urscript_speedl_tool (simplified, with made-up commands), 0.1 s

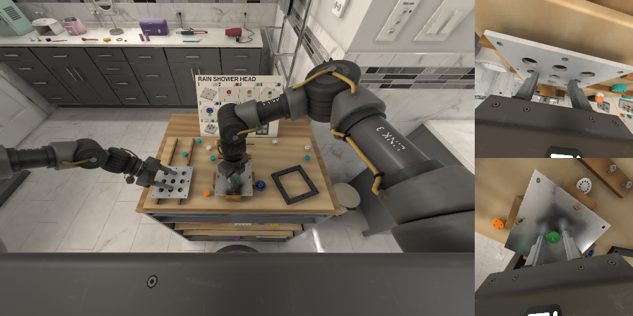R -14 573 318, 0 100 0, 71 0 70, 34. L -279 604 316, 71 70 -1, 1 0 100, 58. Base. Head 0 54. Camera 646, 0 81 58, 100 0 0

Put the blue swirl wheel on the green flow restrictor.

right: speedl(in_tool([-0.003, 0.004, -0.059, 0.00, 0.00, 0.00]), a=5)
right: rq_move(175)
left: speedl(in_tool([0.000, 0.000, 0.000, 0.00, 0.00, 0.00]), a=5)
left: rq_move(144)
set_base([0.000, 0.000, 0.00])
set_head([0.00, 0.00])
